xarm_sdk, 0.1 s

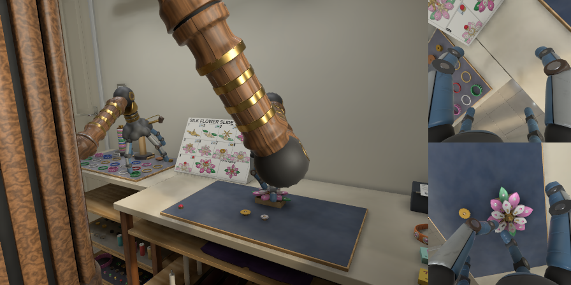R 619 -213 94, 0 1 -100, 47 -88 -1, 14, tips 0 -16 179, 127 0 171, 0 17 179, -126 0 172. L 582 354 144, 34 0 -94, 0 -100 0, 195, tips 0 110 179, 110 0 179, 0 -110 179, -110 0 179. Base. Camera -298 -603 470, 81 55 -21, 55 -83 -4
right.set_servo_cartesian([618.8, -212.8, 94.5, -179.6, -0.1, 28.2])
right.set_gripper_position(60)
right.move_thumb(0.0, -16.1, 178.9)
right.move_index(126.8, 0.0, 171.2)
right.move_middle(-0.3, 17.2, 179.3)
right.move_ring(-126.2, 0.0, 171.7)
left.set_servo_cartesian([582.2, 353.7, 144.4, -179.9, -20.0, -0.1])
left.set_gripper_position(850)
left.move_thumb(0.0, 109.8, 178.8)
left.move_index(109.7, 0.0, 178.9)
left.move_middle(0.0, -109.8, 178.8)
left.move_ring(-109.8, 0.0, 178.8)
base.move(0.0, 0.0, 0.0)

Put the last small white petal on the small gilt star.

right.set_servo_cartesian([619.1, -218.4, 90.6, -180.0, 0.1, 28.2])
right.set_gripper_position(1)
right.move_thumb(0.0, -12.8, 176.9)
right.move_index(127.4, 0.0, 170.8)
right.move_middle(-0.3, 10.7, 175.8)
right.move_ring(-127.1, 0.0, 171.6)
left.set_servo_cartesian([582.2, 353.8, 144.2, -180.0, -19.9, 0.0])
base.move(-0.1, 0.0, 0.0)
